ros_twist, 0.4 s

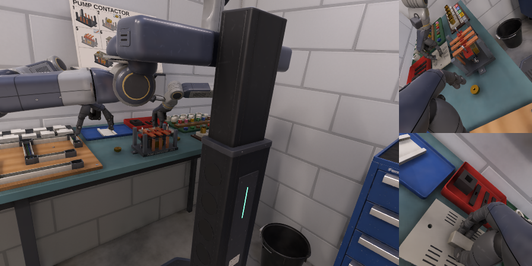R 488 -108 41, 0 0 -100, 100 2 0, 20, tips 15 28 125, 24 63 126, 6 64 125, -10 40 66, -22 39 59. L 362 230 112, 0 0 -100, -8 100 0, 96, tips 15 12 123, 24 -106 124, 6 -107 125, -10 -40 66, -21 -39 60. Base. Camera -472 450 390, 71 -63 -31, -63 -77 9

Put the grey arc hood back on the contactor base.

right_twist: {linear: {x: 0.001, y: 0.001, z: -0.001}, angular: {x: 0.00, y: 0.00, z: 0.00}}
right_gripper: {position: 0.003}
right_thumb: {thumb_x: 0.001, thumb_y: 0.027, thumb_z: -0.008}
right_index: {index_x: -0.002, index_y: -0.016, index_z: -0.004}
right_middle: {middle_x: 0.000, middle_y: -0.010, middle_z: -0.004}
right_ring: {ring_x: 0.000, ring_y: 0.000, ring_z: -0.005}
right_little: {little_x: 0.001, little_y: 0.000, little_z: -0.003}
left_twist: {linear: {x: 0.000, y: 0.000, z: 0.000}, angular: {x: 0.00, y: 0.00, z: 0.00}}
left_gripper: {position: 0.096}
left_thumb: {thumb_x: 0.000, thumb_y: 0.000, thumb_z: 0.000}
left_index: {index_x: 0.000, index_y: 0.000, index_z: 0.000}
left_middle: {middle_x: 0.000, middle_y: 0.000, middle_z: 0.000}
left_ring: {ring_x: 0.000, ring_y: 0.000, ring_z: 0.000}
left_little: {little_x: 0.000, little_y: 0.000, little_z: 0.000}
cmd_vel: {linear: {x: 0.000, y: 0.000}, angular: {z: 0.000}}
